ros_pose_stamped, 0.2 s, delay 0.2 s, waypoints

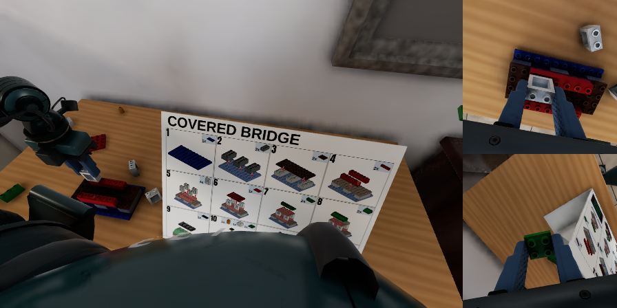R 440 -204 332, 1 1 -100, -99 16 -1, 31. L 244 468 93, 0 0 -100, 21 -98 0, 31. Base. Head 22 50. Camera 101 29 514, 59 24 -77, 37 -93 0
right_pose: {position: {x: 0.4397, y: -0.2045, z: 0.3323}, orientation: {x: -0.648, y: 0.762, z: 0.000, w: 0.004}}
right_gripper: {position: 0.0307}
left_pose: {position: {x: 0.2439, y: 0.4676, z: 0.0932}, orientation: {x: 0.995, y: 0.104, z: -0.001, w: 0.001}}
left_gripper: {position: 0.0307}
base: {forward: 0.0000, left: 0.0000, turn_left: 0.000}
head: {pan: 0.380, tilt: 0.878}

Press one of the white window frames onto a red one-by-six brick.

right_pose: {position: {x: 0.4397, y: -0.2046, z: 0.3324}, orientation: {x: -0.648, y: 0.762, z: 0.000, w: 0.008}}
right_gripper: {position: 0.0000}
left_pose: {position: {x: 0.2450, y: 0.4680, z: 0.0862}, orientation: {x: 0.995, y: 0.100, z: -0.001, w: 0.001}}
left_gripper: {position: 0.0000}
base: {forward: -0.0001, left: -0.0001, turn_left: 0.000}
head: {pan: 0.379, tilt: 0.878}
